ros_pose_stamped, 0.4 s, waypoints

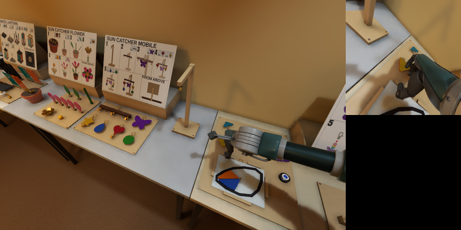R 542 -44 20, -3 -1 -100, 98 19 -3, 32, tips 16 14 108, 16 79 109, 6 44 74, -10 40 66, -21 39 59. Base. Camera 129 30 571, 65 28 -70, 40 -92 0
pose: {position: {x: 0.5417, y: -0.0440, z: 0.0200}, orientation: {x: -0.638, y: -0.770, z: 0.013, w: 0.011}}
gripper: {position: 0.0324}
thumb: {thumb_x: 0.0161, thumb_y: 0.0141, thumb_z: 0.1082}
index: {index_x: 0.0156, index_y: 0.0791, index_z: 0.1086}
middle: {middle_x: 0.0062, middle_y: 0.0438, middle_z: 0.0741}
ring: {ring_x: -0.0098, ring_y: 0.0403, ring_z: 0.0656}
little: {little_x: -0.0214, little_y: 0.0391, little_z: 0.0591}
base: {forward: 0.0000, left: 0.0000, turn_left: 0.000}

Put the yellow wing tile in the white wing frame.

pose: {position: {x: 0.5775, y: -0.0348, z: 0.0168}, orientation: {x: -0.690, y: -0.723, z: 0.002, w: 0.007}}
thumb: {thumb_x: 0.0162, thumb_y: 0.0140, thumb_z: 0.1082}
index: {index_x: 0.0160, index_y: 0.0789, index_z: 0.1085}
middle: {middle_x: 0.0062, middle_y: 0.0439, middle_z: 0.0742}
ring: {ring_x: -0.0099, ring_y: 0.0403, ring_z: 0.0653}
little: {little_x: -0.0208, little_y: 0.0390, little_z: 0.0583}
